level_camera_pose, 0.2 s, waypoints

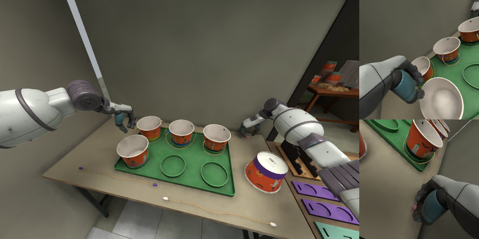R 497 579 646, 25 96 12, -95 22 21, 34, tips 22 31 153, 34 85 154, 9 86 154. L -269 391 486, 0 100 0, -34 0 -94, 18, tips 21 -38 153, 34 -77 155, 9 -77 155. Base. Head 0 35. Camera 1415, 0 57 82, 100 0 0
R624645411525596512405522521034t500500500i500500500m500500500 L433598372500600500466500406018t500500500i500500500m500500500 B500500500 E500500

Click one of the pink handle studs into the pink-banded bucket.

R624646411525596512405522521035 Li500501500m500501500
